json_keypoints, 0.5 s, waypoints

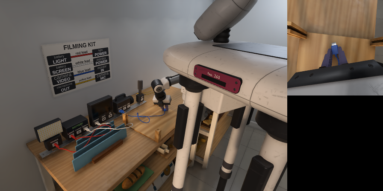R 583 -63 33, 17 -42 -89, -73 -66 17, 19. Base. Camera -280 520 606, 82 -40 -42, -43 -90 1
{"arm": {"points": [563.3, -13.3, 139.8, 597.7, -50.5, 29.3, 568.9, -76.3, 35.9]}, "base": [0.0, 0.0, 0.000]}

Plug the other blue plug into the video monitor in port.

{"arm": {"points": [549.1, 9.5, 227.1, 592.0, -18.2, 117.5, 576.1, -43.3, 121.7]}}
